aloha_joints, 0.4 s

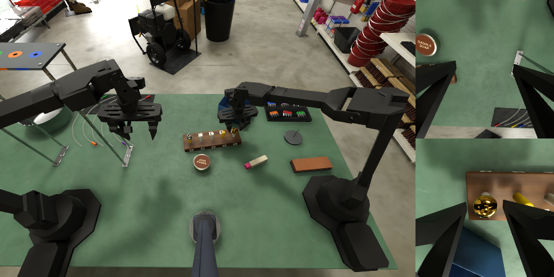R joints 47 22 89 0 70 37, 363 -145 833, -1 -1 -100, -18 98 -1, 42. L joints 60 -2 90 1 95 59, 228 176 997, -5 4 -100, 1 100 4, 66. Camera -88 -4 1418, 57 -3 -82, -6 -100 0
[1.040, -0.031, 1.567, 0.021, 1.664, 1.031, 1.00, 0.822, 0.378, 1.561, -0.002, 1.213, 0.642, 0.64]

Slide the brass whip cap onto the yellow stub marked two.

[1.040, -0.031, 1.567, 0.021, 1.664, 1.031, 1.00, 0.821, 0.380, 1.571, -0.002, 1.199, 0.643, 0.58]
